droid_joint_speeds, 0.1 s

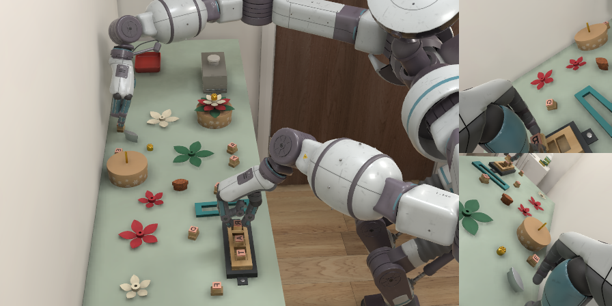R joints 129 36 -92 64 121 -65 -68, 939 -167 871, 16 0 -99, 6 100 1, 17, tips 21 32 153, 23 85 155, 9 54 93. L joints -12 104 48 133 62 -64 67, 633 319 884, 1 0 -100, -100 -5 -1, 6, tips 21 -38 153, 24 -74 155, 9 -54 82. Torso joints 270. Base. Camera 732 1426 1920, -6 -80 -60, -100 7 1

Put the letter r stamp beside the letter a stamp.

[-0.01, 0.04, -0.01, -0.04, -0.09, 0.10, 0.08, 0.86, 0.000, 0.000, 0.000, 0.000, 0.000, 0.000, 0.000, 0.000, 0.000, 0.00, 0.00, 0.00, 0.00, 0.00, 0.00, 0.00, 1.00, 0.000, 0.000, 0.000, 0.000, 0.000, 0.000, 0.000, 0.000, 0.000, 0.000, 0.000, 0.000, 0.00]
